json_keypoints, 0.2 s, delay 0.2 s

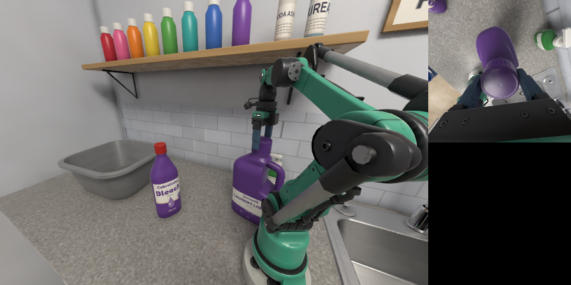R 79 -166 275, -1 2 -100, -37 -93 -1, 56. Camera 39 256 427, 40 -85 -35, -91 -42 0
{"arm": {"points": [80.3, -168.1, 395.3, 93.1, -130.3, 275.9, 65.2, -201.3, 274.8]}}

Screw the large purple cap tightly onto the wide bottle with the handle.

{"arm": {"points": [85.1, -185.1, 396.3, 83.5, -151.0, 276.6, 84.0, -217.4, 276.1]}}
